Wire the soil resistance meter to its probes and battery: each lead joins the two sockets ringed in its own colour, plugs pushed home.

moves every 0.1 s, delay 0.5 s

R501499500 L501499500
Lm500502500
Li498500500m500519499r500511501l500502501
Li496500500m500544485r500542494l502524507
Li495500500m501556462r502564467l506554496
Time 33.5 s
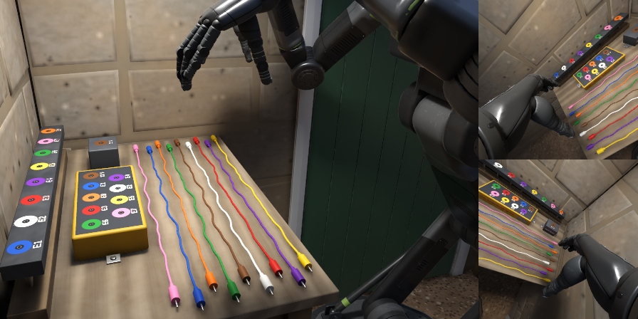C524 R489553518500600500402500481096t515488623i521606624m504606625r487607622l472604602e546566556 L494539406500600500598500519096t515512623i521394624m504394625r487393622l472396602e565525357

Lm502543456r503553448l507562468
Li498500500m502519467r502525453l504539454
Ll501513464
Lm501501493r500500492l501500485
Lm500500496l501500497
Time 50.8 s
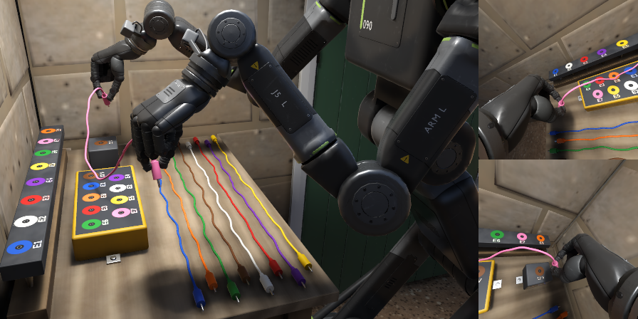C524 R418572498481597488406485529002t515533624i516558625m506544564r490542557l479541552e514569520 L465572407486598511584506554002t515465624i516441626m507455564r490458557l479459552e547577388

R456517476488505502500t501510497i501490497m500501499r500501499l500501500e477475493 L471545498510498505500t502488496i502513495l500499499e504495476
R473523487493504501500t502511496i502489496l500501499e487484499 L483539496506499503500t502486496i502515495e507500490
R488523495t502512497i502487496e495494502 L494529497t502484494i502516494m500500499r500500499l500500499e508504498
R497517501499501501500t502513496i502486495m500500499 L499518498t502484495
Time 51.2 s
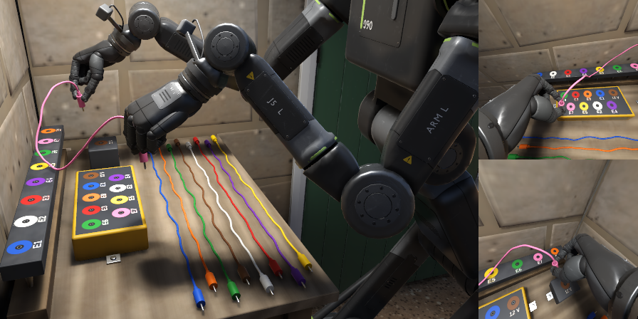C524 R406570485474588460411494546002t515534624i516558625m506544564r490542557l479541552e509566515 L456574420469588537580502560002t515465624i516441626m507455565r490458558l478459552e548577386

R501509501t502511497i502488496 L501509499t501489496i502511496r500500499
Rt501507498i501493498r500500499 L500503499500500501500t500494498i501508497
Rt501505498i501494498m500500501 Lt500493498i501508498m500500501r500500501l501500501
Rr500500501 Lt501492498
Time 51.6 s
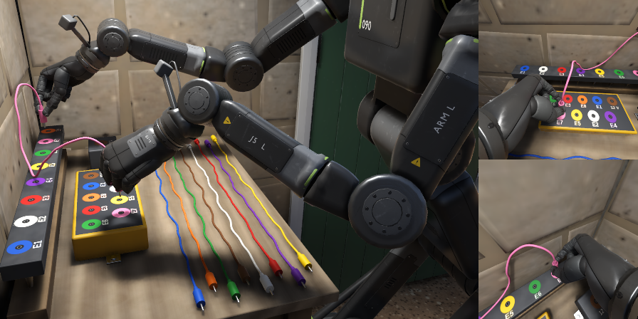C524 R390576476469580449415501552002t515534624i516558625m506545564r490543557l478542552e500556512 L445589420464580547578499562002t515465624i516441626m507455564r490457557l478458552e549576377

Rm500499502l501499501 Ll501501501
hold
hold
R501499500
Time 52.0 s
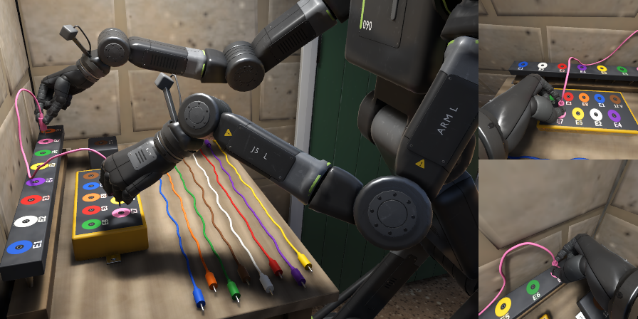C524 R390580477469580449415500553002t516534624i516558626m506545563r490543556l478542551e500557513 L445593420463580547578500562002t515465624i516441626m507455563r490457556l478458551e551577378

R500501500 L502500500
R500503501 L502502500
R500505501501500501500 L502504500
R500505501 L502505499
R501505501 L502504499
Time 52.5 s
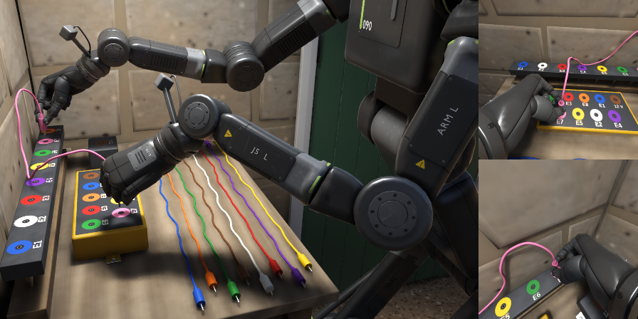C524 R390580477469580449415500552002t516533624i516558625m507544565r490543557l479541552e500557513 L445593420463580547578500562002t515465624i515441626m507455564r490457557l479459552e551577378

R501504500 L501503499
R501503500 L501503500
R501503500 L501504500
R501503500 L501504500
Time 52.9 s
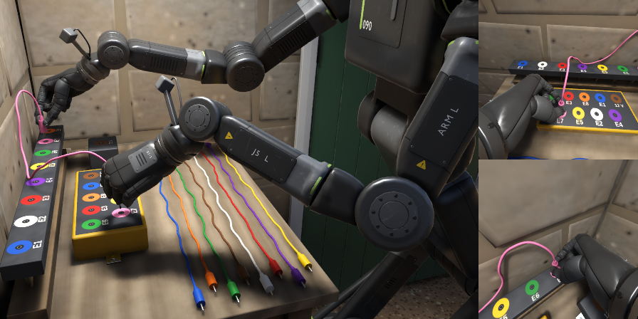C524 R389582477468580449415499552002t516533624i516558625m507544565r490543558l479541552e500557513 L445594420463580547578500562002t515465624i515441626m507455564r490457557l479459552e551577378

R501504500 L501503500
L501503500
Lt500491497i502510496
Rt500508498i501493498 Lt500490497i502511496
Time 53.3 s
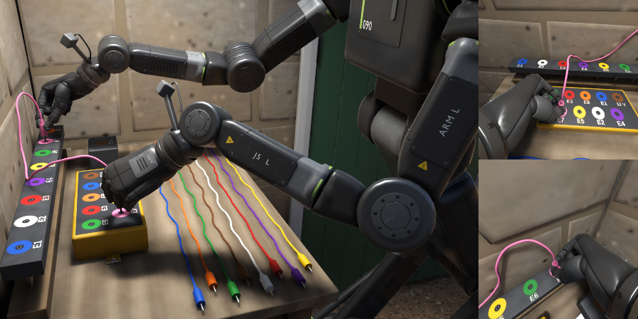C524 R389584478468580450415499553002t516533624i516558625m507544565r490543558l479541552e501557513 L446596420463580547578500562002t515465624i515441626m507455564r490457557l479459552e552578378

R501501499t500509498i501491497m500501499r500500499 Lt500488496i502512496m500500499r500500499l500499499
Rt500511498i502490497l500501499 Lt500486496i502513496
R502502499t501519494i504481493 L501502500499500500500t502477491i504523491m500501500
R503504499502500502500t502530486i506470484l500501500 L501503500498500501500t504466483i507534482l500500501
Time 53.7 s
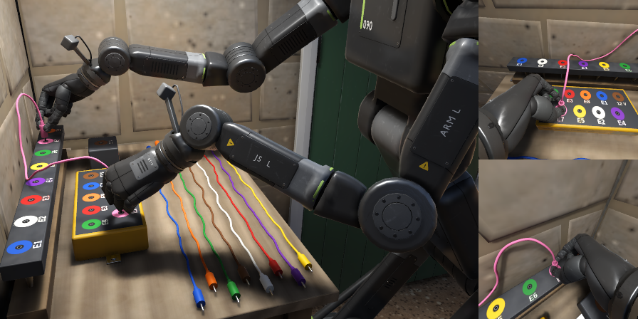C524 R389585478468580449415499552002t516533624i516558625m507544565r490543558l479541552e501557513 L445597420462579548578500562002t516465624i515441626m507455564r490457557l479459552e552578378

R503506499t503535482i506464479 L502506501t504463480i508538478
R502507499t503536482i504463478 L502508500m500499499l501500500
R501509500t504535482m500500499l500500499 L502510500l500500499
R501511500t505535482 L501510500
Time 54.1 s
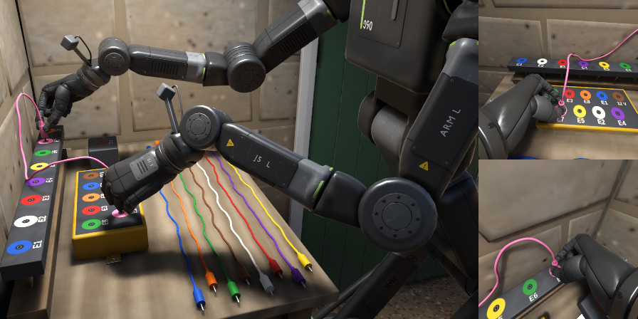C524 R389585477468580449415499552002t516534624i516558626m507545564r490543557l478541552e501557512 L445597420462579548578500562001t516464624i516441626m507455563r490457557l478458551e552578378

R501512501r500501499 L502511500
R501514501 L502513500
R501516501 L502515500
R501517500 L502517499
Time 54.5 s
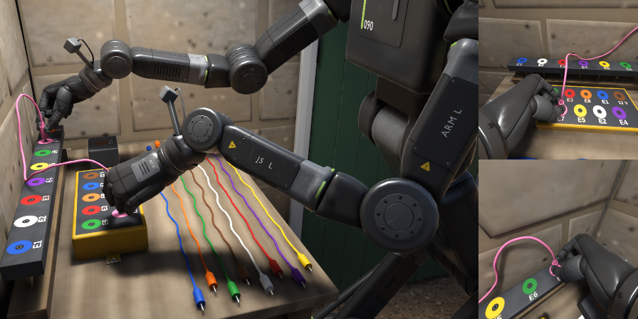C524 R389586477466580451415496552001t515535624i517557625m507545564r490543557l478542552e501558512 L446598420461580546578502562000t516463624i516441626m507455564r490457556l478458552e553578378

R501518500501500498500 L501517499
L501517500
hold
hold
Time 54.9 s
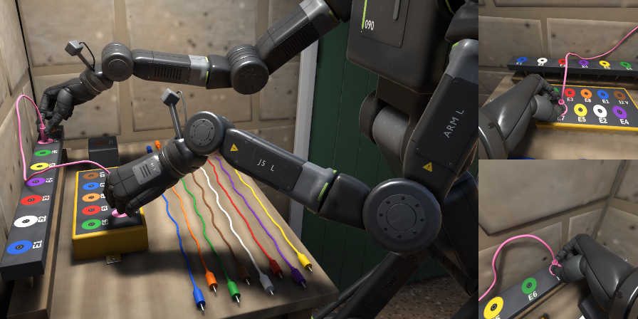C524 R389586477465579450415495552001t516536624i516557625m507545563r490543556l478542551e502559512 L446599420460579546578503562000t517462624i516441626m507455563r490457556l478458551e554578379

R501506500t502528488i505471486 L501505499t502472487i505531485
R500499499t500510497i501490497 L500499499t500490497i501511497
R500498499t500499500i500501500 L500498500t500501500i500499500
Ri500501500 Lt500501500
